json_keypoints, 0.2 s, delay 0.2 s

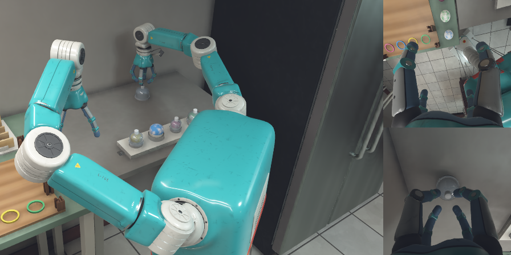R 510 -612 82, 0 0 -100, -22 98 0, 37, tips 0 -25 123, 25 0 123, 0 25 123, -25 0 123. L 412 76 301, 0 0 -100, 0 -100 0, 126, tips 0 73 123, 73 0 123, 0 -73 123, -73 0 123. Base. Camera -163 941 1023, 22 -79 -57, -94 -33 10
{"right": {"points": [510.3, -611.3, 201.8, 516.6, -639.4, 81.9, 504.1, -583.7, 81.7], "thumb": [0.0, -25.3, 122.8], "index": [24.9, 0.0, 122.9], "middle": [0.0, 25.2, 122.9], "ring": [-25.2, 0.0, 123.2]}, "left": {"points": [412.4, 75.8, 421.1, 412.2, 2.7, 301.1, 412.1, 148.8, 301.1], "thumb": [0.0, 72.7, 123.1], "index": [72.8, 0.0, 123.1], "middle": [0.0, -72.8, 123.1], "ring": [-72.8, 0.0, 123.1]}, "base": [0.0, 0.0, 0.000]}

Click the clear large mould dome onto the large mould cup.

{"right": {"points": [508.6, -611.1, 182.9, 513.6, -634.9, 62.9, 503.6, -588.0, 62.8], "thumb": [0.0, -21.4, 122.8], "index": [19.5, 0.0, 123.0], "middle": [0.0, 19.7, 122.9], "ring": [-20.2, 0.0, 123.2]}, "left": {"points": [412.3, 75.8, 421.0, 412.2, 2.7, 301.0, 412.1, 148.8, 301.0]}}
